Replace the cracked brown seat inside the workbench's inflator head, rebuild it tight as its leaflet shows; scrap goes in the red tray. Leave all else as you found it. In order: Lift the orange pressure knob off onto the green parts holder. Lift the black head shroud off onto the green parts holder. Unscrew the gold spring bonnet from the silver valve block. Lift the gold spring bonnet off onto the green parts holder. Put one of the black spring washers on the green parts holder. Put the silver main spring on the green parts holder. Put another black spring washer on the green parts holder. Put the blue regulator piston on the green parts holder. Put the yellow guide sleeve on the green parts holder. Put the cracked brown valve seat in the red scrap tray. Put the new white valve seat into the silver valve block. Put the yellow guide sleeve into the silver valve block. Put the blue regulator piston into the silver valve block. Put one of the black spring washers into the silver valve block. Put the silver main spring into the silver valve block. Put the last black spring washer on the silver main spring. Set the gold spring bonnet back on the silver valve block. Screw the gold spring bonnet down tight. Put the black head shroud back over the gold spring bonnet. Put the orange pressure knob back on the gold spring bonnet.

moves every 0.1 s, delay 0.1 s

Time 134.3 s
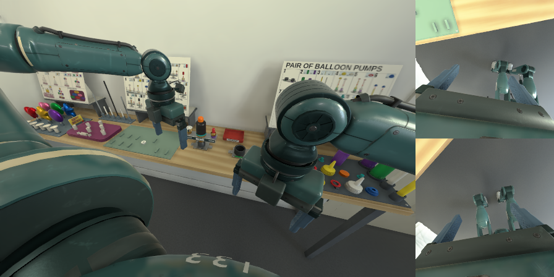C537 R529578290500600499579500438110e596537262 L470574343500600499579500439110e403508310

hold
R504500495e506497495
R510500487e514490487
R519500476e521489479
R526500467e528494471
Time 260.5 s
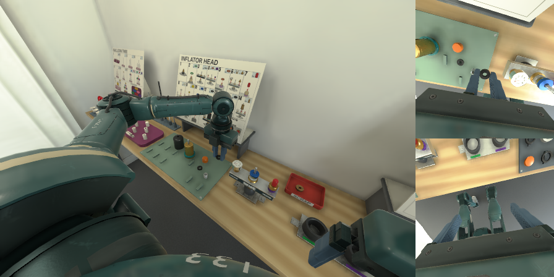C537 R553574259500600499579500438110e620534230 L513599349500600500578501438023e437548346

L535480475e535489506
L536485475e538491504
L536490475e539494502
L533495477e536497500
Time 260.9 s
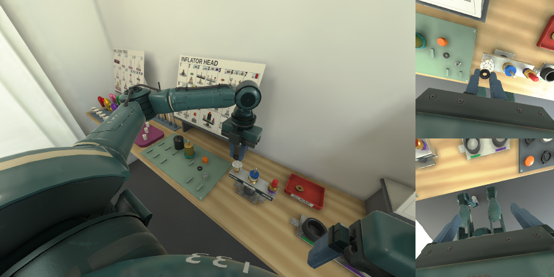C537 R553574259500600499579500438110e620534230 L527589338499600500578501438023e453544348

L527501481e528499499
L520506486
L510510492
L503512498
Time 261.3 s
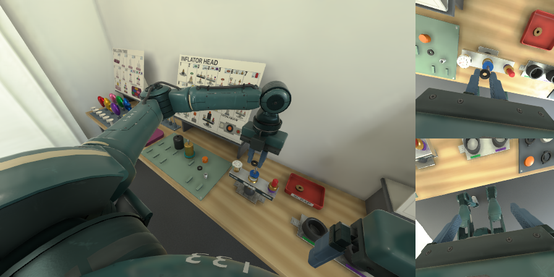C537 R553574259500600500579500438110e620534230 L539589330499600500578501438023e466543348

L500509500
L500505500
L500502500
hold
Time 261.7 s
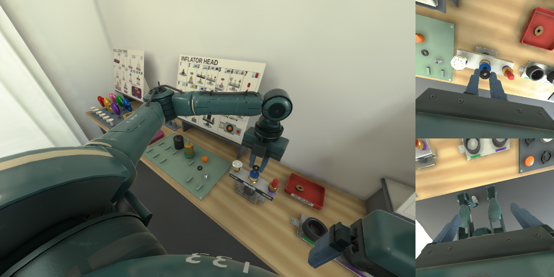C537 R553574259500600499579500438110e620534230 L540593329500600500578501438023e467545348

hold
L500509500
L500517500
L500515500
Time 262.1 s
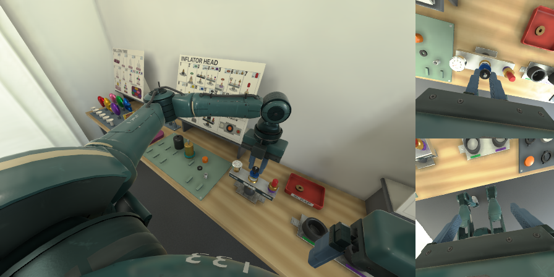C537 R553574259500600500579500438110e620534230 L540596329499600500578501438023e467546348

L500508500
L500504500
hold
hold
L500500500
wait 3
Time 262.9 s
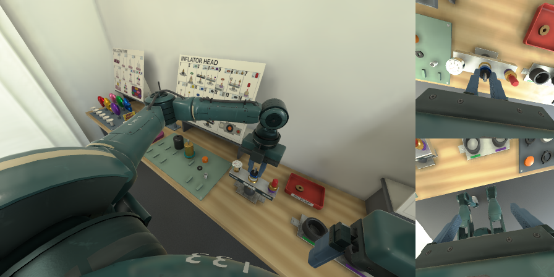C537 R553574259500600499579500438110e620534230 L540599329500600500578501438023e467548348

L500500500500500500512
hold
hold
hold
hold
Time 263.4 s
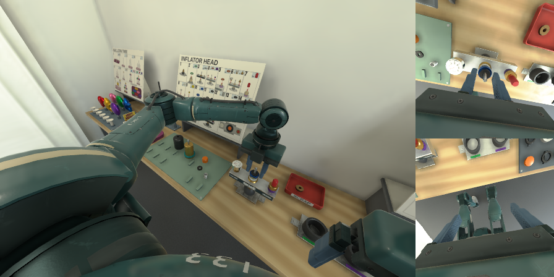C537 R553574259500600499579500438110e620534230 L540599329500600500578501438035e467548348

hold
L500495500
L500489500
L500482500
L498478500
